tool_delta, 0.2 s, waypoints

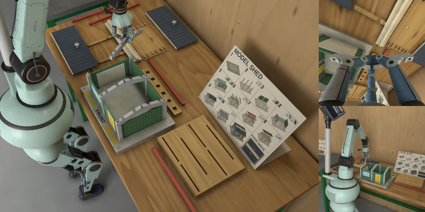R -152 1045 1144, 5 100 -3, 91 -3 41, 7, tips 0 -9 144, 6 1 145, -18 9 146. Base. Camera 1218, 0 81 59, 100 0 0

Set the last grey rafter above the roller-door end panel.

R479472492501499517493t500512493i480496488m522487486 B500500500
